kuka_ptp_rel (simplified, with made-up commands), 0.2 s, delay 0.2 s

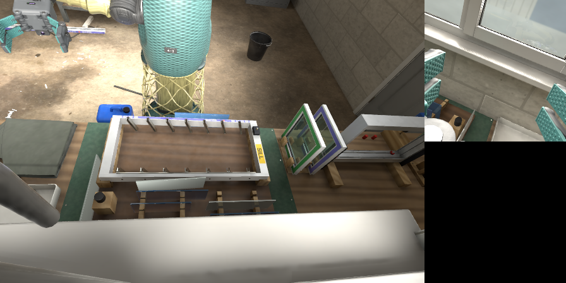R joints 150 80 55 137 46 45 66, 653 -295 1272, 96 25 -13, 26 -96 4, 112. Torso joints 563. Base. Camera 1163 93 1648, -56 13 -82, 2 99 15

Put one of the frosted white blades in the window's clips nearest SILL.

PTP_REL {A1 -0.05, A2 -0.10, A3 0.00, A4 -0.02, A5 -0.06, A6 0.00, A7 0.09}
SET_base({forward 9.7, left 0.0, turn_left -0.03})
